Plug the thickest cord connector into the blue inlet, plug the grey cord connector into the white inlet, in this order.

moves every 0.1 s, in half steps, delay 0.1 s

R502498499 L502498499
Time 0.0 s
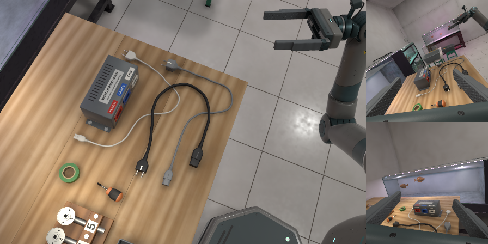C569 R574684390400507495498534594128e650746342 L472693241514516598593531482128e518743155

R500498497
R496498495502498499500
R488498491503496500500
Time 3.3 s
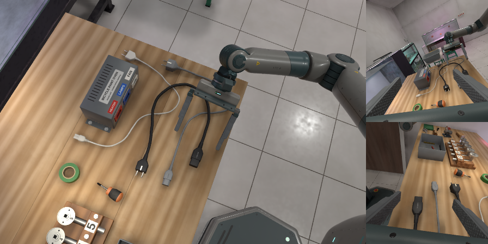C569 R532744327468561428408498539128e638713376 L472693241514516598593531482128e518743155

R521532494505492496500e498488507
R515522496503494498500e496492505
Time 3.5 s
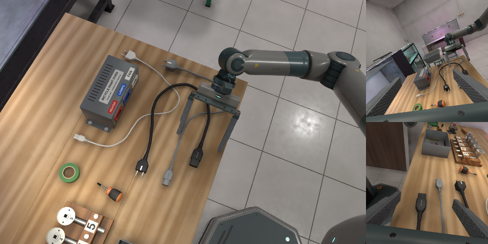C569 R533747327471563428407499537128e638712377 L472693241514516598593531482128e518743155

R510514497
R506506498502498499500
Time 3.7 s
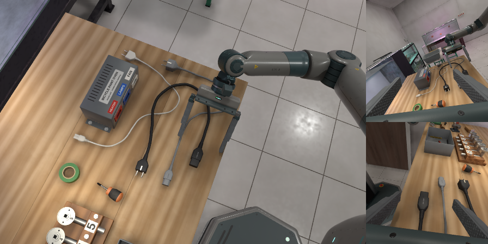C569 R535750326473564428406500535128e638711377 L472693241514516598593531482128e518743155

R504500499
hold
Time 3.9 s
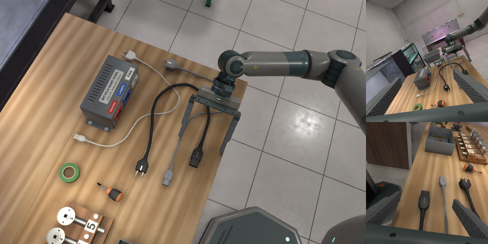C569 R535750326473564428406500534128e638711377 L472693241514516598593531482128e518743155

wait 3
R503496498
hold
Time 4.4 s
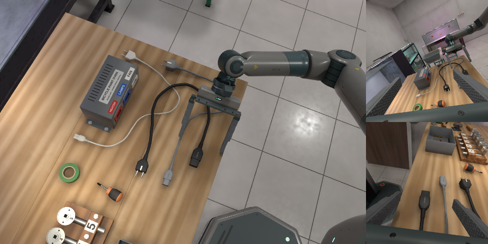C569 R535750326474564428406500534128e638711378 L472693241514516598593531482128e518743155

hold
hold
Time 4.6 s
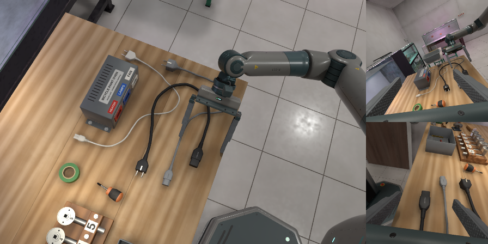C569 R536750326474564428406500534128e638711378 L472693241514516598593531482128e518743155

R500516490500500500460
R497532482500500500460
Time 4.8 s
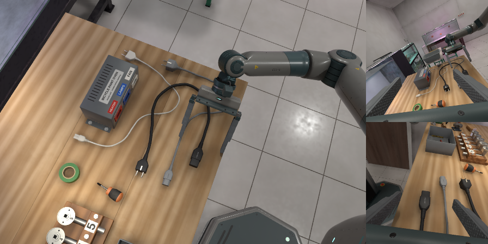C569 R536750326474564428406500534128e638711378 L472693241514516598593531482128e518743155

R497546477500500500460
R496548478500500500474
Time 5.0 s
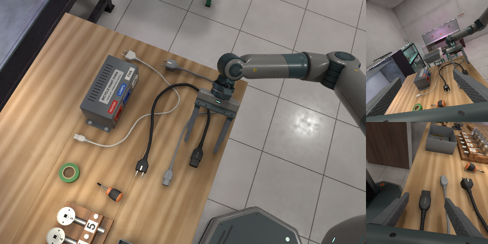C569 R535753325474564428406500534074e638712377 L472693241514516598593531482128e518743155

R497546480
R497542482
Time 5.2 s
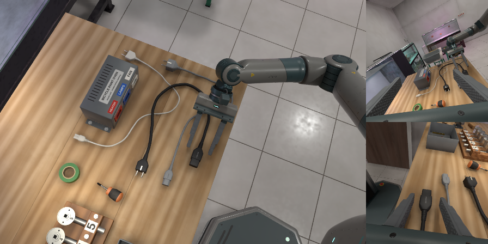C569 R535757323474564428406500534062e638714375 L472693241514516598593531482128e518743155

R498538484
R498534484
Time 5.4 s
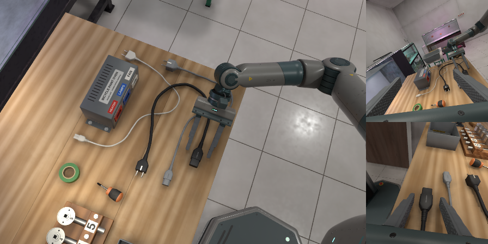C569 R534762321474564428406500534062e637716374 L472693241514516598593531482128e518743155

R498522491
hold
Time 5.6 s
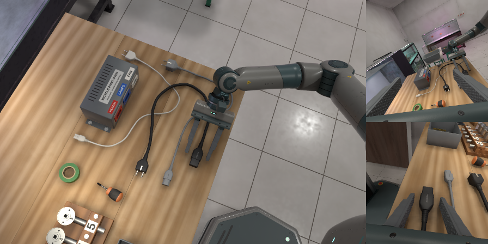C569 R534764320474564428406500534062e637718373 L472693241514516598593531482128e518743155

hold
R502498499500500500460
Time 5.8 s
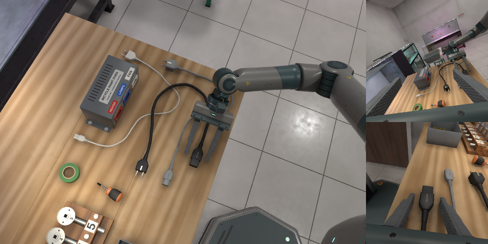C569 R534766320474564428406500534062e636719373 L472693241514516598593531482128e518743155

R502498499500500500460
R502498499500500500460
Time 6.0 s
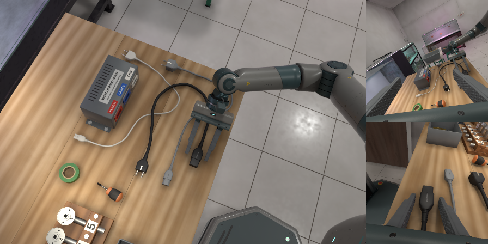C569 R534766320474564428406500534041e636719373 L472693241514516598593531482128e518743155

R502498499500500500467
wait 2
R502470499
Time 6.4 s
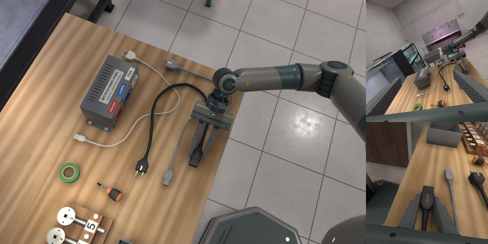C569 R534766320474564428406500534033e636719373 L472693241514516598593531482128e518743155

R500442500
R494414505503508500500
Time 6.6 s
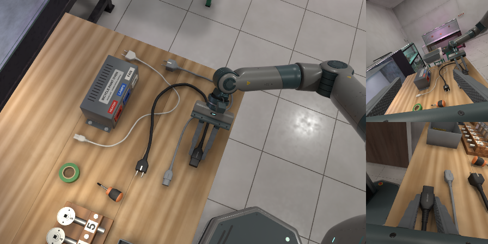C569 R534763320474564428406500534033e636718373 L472693241514516598593531482128e518743155

R486408511500516500500
R475426520500528500500
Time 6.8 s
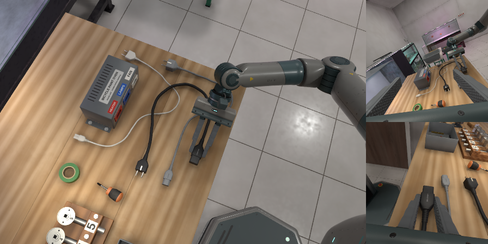C569 R533756321472565429407500536033e636716375 L472693241514516598593531482128e518743155

R465456527498536501500
R460484531498542501500
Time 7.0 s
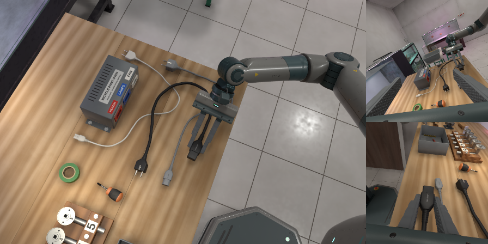C569 R531749323466565432410500545033e637713377 L472693241514516598593531482128e518743155

R460496533500544500500
R460500536501546502500
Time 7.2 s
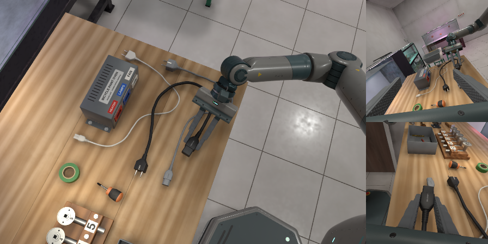C569 R527749325458564436417501556033e639712377 L472693241514516598593531482128e518743155

R460500536501546502500
R460500536501546502500
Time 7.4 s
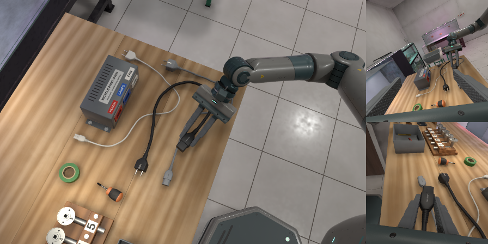C569 R523749329449564443425500567033e641712377 L472693241514516598593531482128e518743155

R460500536500546500500
R460500536501544502500
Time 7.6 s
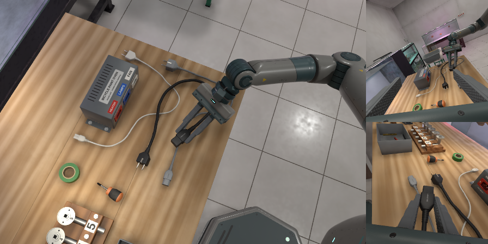C569 R519749332442564450435500576033e643712377 L472693241514516598593531482128e518743155

R461500538501544502500
R463500537501544502500
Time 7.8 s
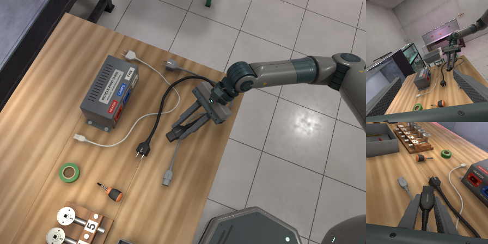C569 R516749335436564459446500584033e643713376 L472693241514516598593531482128e518743155

R464500538500546500500
R464500538500546500500
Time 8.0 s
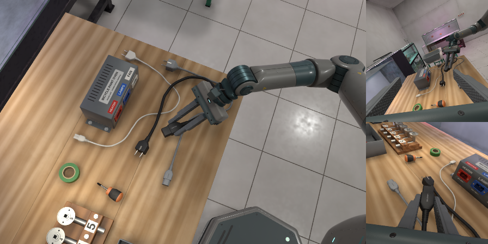C569 R512750339430564468458500591033e643714375 L472693241514516598593531482128e518743155

R464500538500546500500
R464500538503546500500
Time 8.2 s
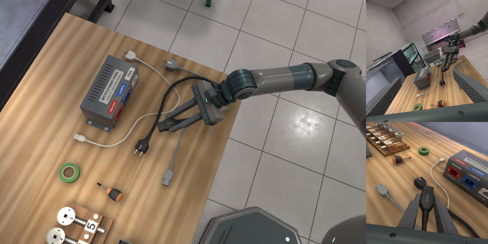C569 R509750342427564477471501596033e642717373 L472693241514516598593531482128e518743155

R465500540503546500500
R467500539501546502500
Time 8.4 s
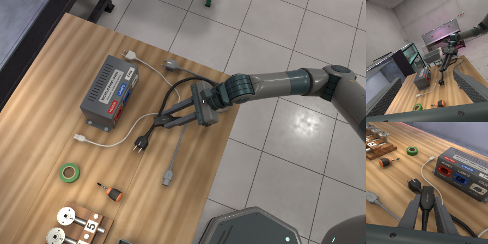C569 R505750346424564488484500599033e639721371 L472693241514516598593531482128e518743155

R467500539500546500500
R468500540500546500500
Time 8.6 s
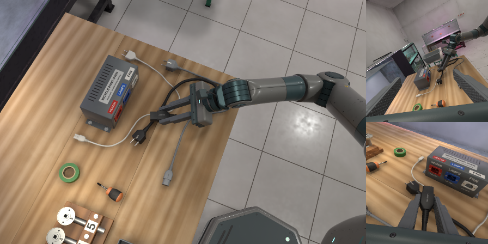C569 R503750348423564496495500600033e636726367 L472693241514516598593531482128e518743155

R468500540502546499500
R465504540502544499500
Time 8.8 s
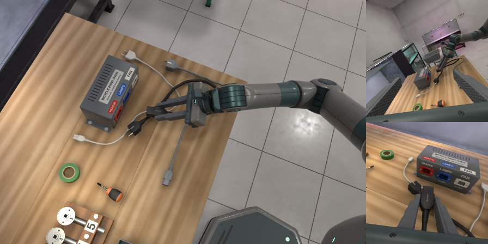C569 R499750353424564509512501599033e632730363 L472693241514516598593531482128e518743155

R459510539502540499500
R451520535501530502500
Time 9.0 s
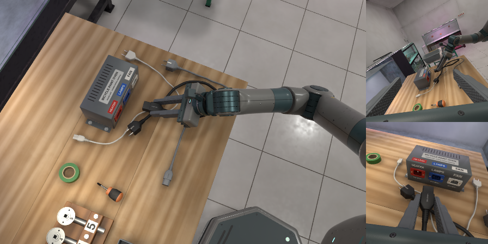C569 R496751357426564519525500597033e627734359 L472693241514516598593531482128e518743155

R446526529
R449522522
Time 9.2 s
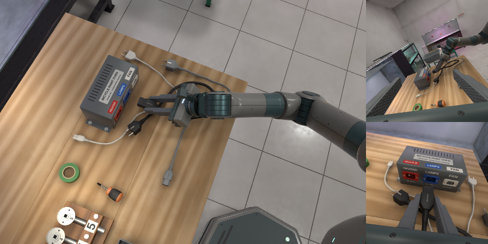C569 R491753360427564525533500594033e621737355 L472693240514516598593531482128e518743155

R458512517502502499500
R475504510
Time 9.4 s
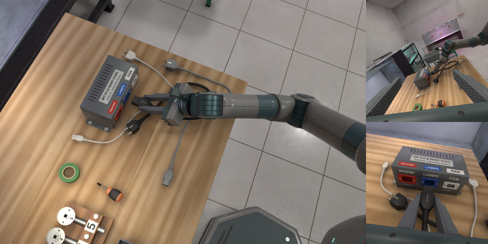C569 R487755361428564526535500594033e617738353 L472693240514516598593531482128e518743155

hold
R500498500500500500500
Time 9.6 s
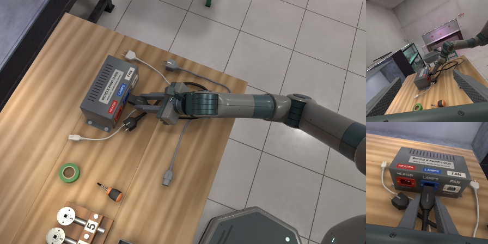C569 R484756363428564527535500594033e614737353 L472693240514516598593531482128e518743155

hold
hold
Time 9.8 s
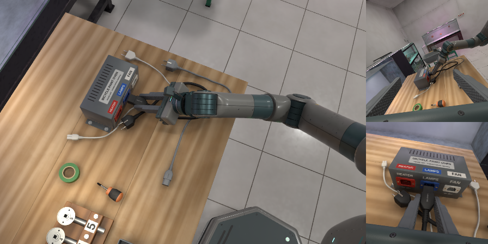C569 R484756363428564527535500594033e614737353 L472693240514516598593531482128e518743155

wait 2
R498498504
R493496508
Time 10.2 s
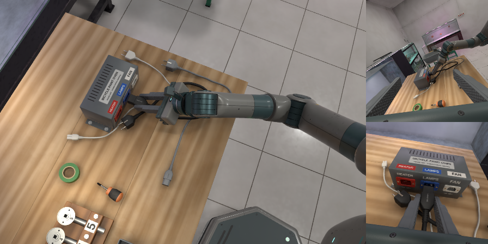C569 R484756363428564527535500594033e614737352 L472693240514516598593531482128e518743155

R491496507
R491498505
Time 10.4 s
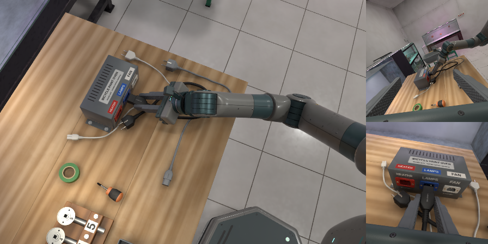C569 R483756363428564527535500594033e613737353 L472693240514516598593531482128e518743155

R494500502
R496500501
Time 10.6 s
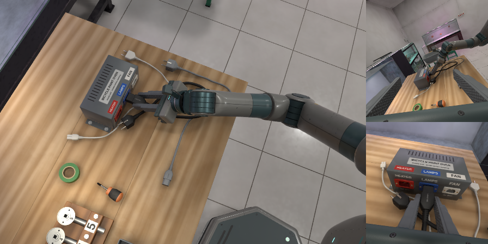C569 R483756364428564527535500594033e612737353 L472693240514516598593531482128e518743155

R494498502
R492498503
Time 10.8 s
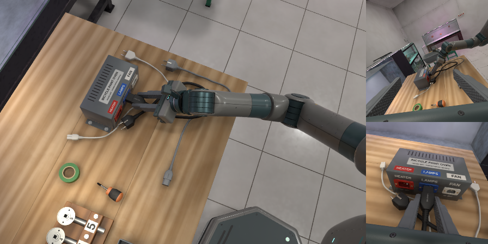C569 R482756364428564527535500594033e612737353 L472693240514516598593531482128e518743155

hold
hold
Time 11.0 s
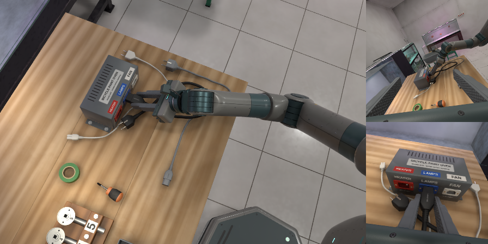C569 R481756364428564527535500594033e611737352 L472693240514516598593531482128e518743155

hold
hold
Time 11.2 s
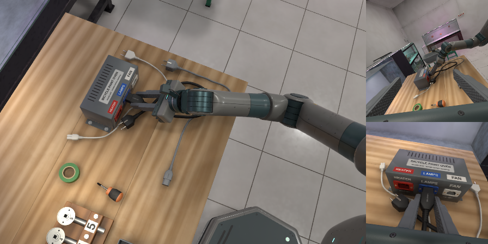C569 R481756364428564527535500594033e611736352 L472693240514516598593531482128e518743155

R492498503
R482498506e478490502
R475498510e471488502
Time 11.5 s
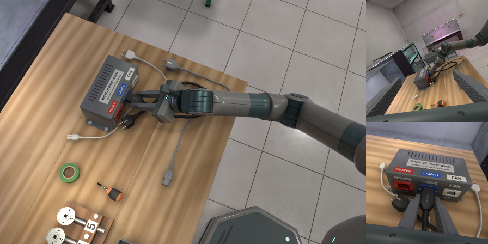C569 R481756364428564527535500594033e611736352 L472693240514516598593531482128e518743155

R469498512e470488500
R469498512
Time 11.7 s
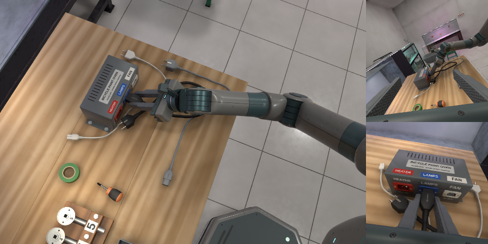C569 R479756365428565527535500594033e609735353 L473692240514516598593531482128e518743155

R467498513 L500500500
R467498513
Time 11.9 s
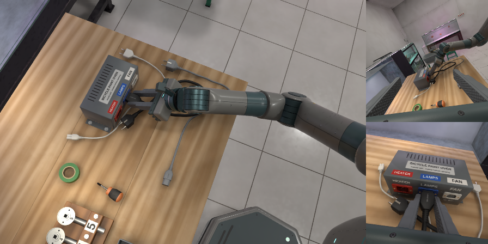C569 R479756365429565527535500594033e608735353 L473692240514516598593531482128e518743155

hold
hold
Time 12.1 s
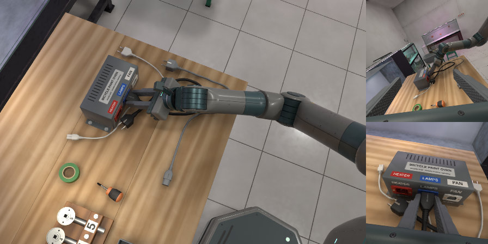C569 R477756366429565527535500594033e606734353 L473692240514516598593531482128e518743155

R478498507
R490498503 L496500501
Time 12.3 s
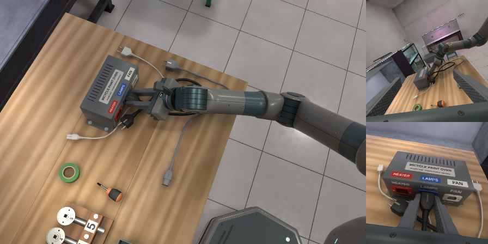C569 R477756366429565527535500594033e606734353 L473692240514516598593531482128e518743155

R502498499
R506496498501500502500 L500500500
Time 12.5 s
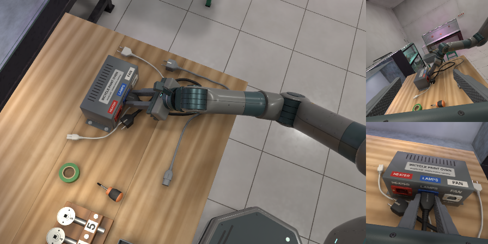C569 R477756366429565527535500594033e606734353 L473692240514516598593531482128e518743155

hold
R503496498 L506496498
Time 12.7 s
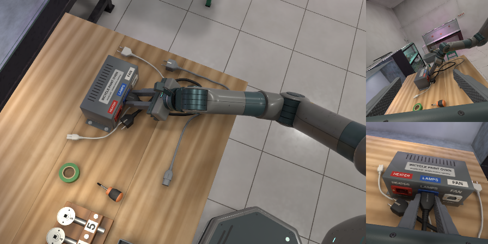C569 R477756366429565527535500594033e607735353 L472693240514516598593531482128e518743155

hold
R506496498
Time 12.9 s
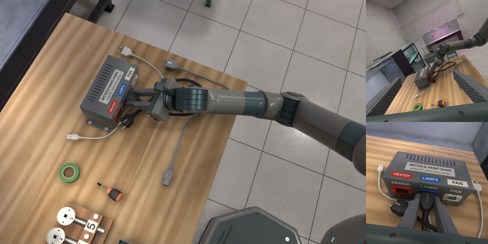C569 R477756366429565527535500594033e607735353 L472693240514516598593531482128e518743155

L504498499
hold
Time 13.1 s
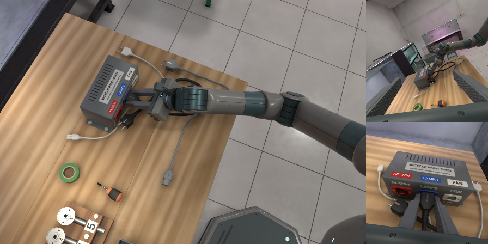C569 R477756366429565527535500593033e607735353 L472693240514516598593531482128e518743155

R503496498 L503498498
hold
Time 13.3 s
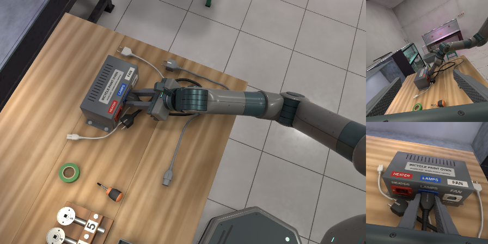C569 R477756366429564527535500593033e608735353 L472693240514516598593531482128e518743155

R502498499500500500518
R502498499
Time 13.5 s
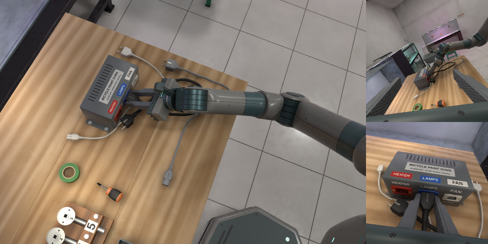C569 R477756366429564527535500593033e607735353 L472693240514516598593531482128e519743154

L503498500
hold
